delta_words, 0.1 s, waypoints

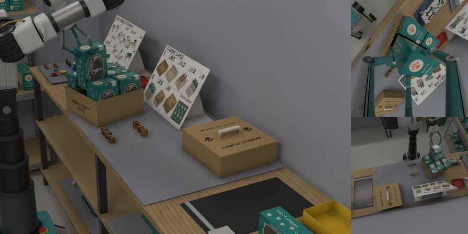R -405 712 2278, 29 89 34, 69 -44 57, 63, tips 0 -25 196, 40 18 199, -40 19 199. Base. Camera 1044, 0 41 91, 100 -1 0

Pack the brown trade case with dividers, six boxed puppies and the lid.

R right 2 down 27 near 1 tipaway 0 close 15t500503499i473496495m526494496 B500500500
